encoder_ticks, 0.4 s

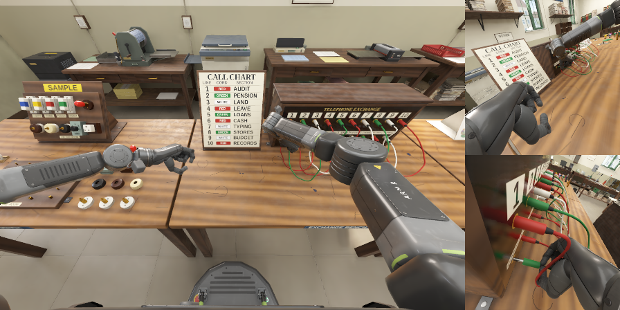R joints 78 17 -95 47 48 -91 144, 643 -276 67, 31 -6 -95, -19 -98 1, 0, tips 15 37 107, 19 53 108, 7 45 63, -10 44 55, -22 42 50. L joints 85 67 -105 110 126 -15 -24, 450 161 155, 1 -52 -85, -77 54 -34, 7, tips 18 -31 106, 18 -63 108, 6 -43 74, -10 -40 66, -21 -39 60. Torso joints 320. Base. Head 0 46. Camera 85 2 611, 68 0 -73, 0 -100 0
2937,2236,970,2587,2595,1009,3682,0,15,37,107,19,53,108,7,45,63,-10,44,55,-22,42,50,3015,2812,856,3305,3480,1874,1774,7,18,-31,106,18,-63,108,6,-43,74,-10,-40,66,-21,-39,60,320,0,0,2048,2049,2569

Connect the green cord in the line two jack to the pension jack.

2930,2242,963,2615,2529,1049,3774,0,19,48,102,21,44,103,7,45,63,-10,44,55,-22,42,50,3012,2810,858,3301,3483,1872,1771,7,18,-31,106,18,-63,108,6,-43,74,-10,-40,66,-21,-39,59,320,0,0,2048,2049,2569
